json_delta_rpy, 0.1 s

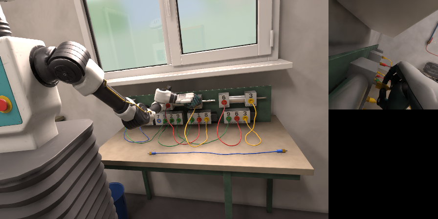R 524 -583 141, 19 -55 -81, -27 -82 50, 0, tips 18 35 105, 19 56 107, 7 45 63, -10 43 56, -22 41 51. Base. Camera -542 -505 478, 95 10 -29, 6 -99 -14

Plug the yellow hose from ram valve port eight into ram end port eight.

{}
